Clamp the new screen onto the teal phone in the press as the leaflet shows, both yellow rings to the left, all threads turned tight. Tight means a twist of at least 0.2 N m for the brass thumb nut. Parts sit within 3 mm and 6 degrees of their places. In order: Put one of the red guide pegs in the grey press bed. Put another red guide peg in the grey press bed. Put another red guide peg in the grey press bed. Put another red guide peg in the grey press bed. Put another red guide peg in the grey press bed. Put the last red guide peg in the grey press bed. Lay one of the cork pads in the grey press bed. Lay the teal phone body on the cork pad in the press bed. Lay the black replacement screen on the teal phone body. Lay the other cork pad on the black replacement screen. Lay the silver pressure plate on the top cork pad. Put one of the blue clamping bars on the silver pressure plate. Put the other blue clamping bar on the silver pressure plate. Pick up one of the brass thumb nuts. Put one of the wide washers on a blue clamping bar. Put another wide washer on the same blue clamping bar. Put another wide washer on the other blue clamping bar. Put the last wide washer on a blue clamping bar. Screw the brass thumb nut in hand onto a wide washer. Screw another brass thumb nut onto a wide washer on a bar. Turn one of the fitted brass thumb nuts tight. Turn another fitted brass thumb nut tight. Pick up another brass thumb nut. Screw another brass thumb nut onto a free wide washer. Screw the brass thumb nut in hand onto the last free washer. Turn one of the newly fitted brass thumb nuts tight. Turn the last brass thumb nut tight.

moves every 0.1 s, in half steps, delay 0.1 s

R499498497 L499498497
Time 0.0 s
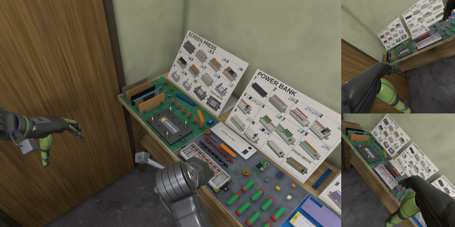C545 R515647332500600500555500584096t515488623i521606624m504606625r487607622l472604602e530634249 L426631351500600500444501417096t515512623i521394624m504394625r487393622l472396602e347623326

R501494498 L499494497
R502488496e500490500 L502486496e500490500
R500478496e501480498 L502476496e500478500
R500468496e503468499 L502468496e500468500
R501458498e500462500 L499460497e500462500
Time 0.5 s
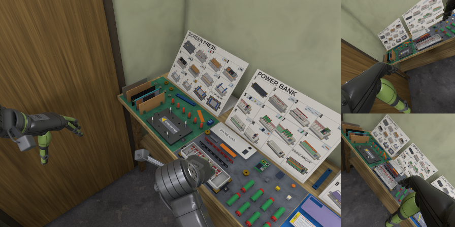C545 R515643332500600500555500584096t515488623i521606624m504606625r487607622l472604602e530631249 L426628351500600500444500417096t515512623i521394624m504394625r487393622l472396602e348621326

R501450498e497456501 L499450497e503456499
R499450497e497456501 L499448497e504456500
R499452497e497456501 L500452496e503456499
R500456496e500460500 L502456496e502458501
R500458496e500460500 L502456496e502460501
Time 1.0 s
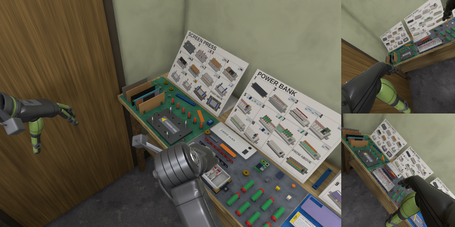C545 R515630332500600500555500584096t515488623i521606624m504606625r487607622l472604602e530620250 L426615351500600500445500417096t515512623i521394624m504394625r487393622l472396602e348609326

R501460498e500462500 L501460498e500462500
R501462498e500464500 L499462497e499464502
R499460497e500462500 L500460496e500462500
R500458496e500462500 L500458496e500460500
R500456496e500462500 L500456496e500460500
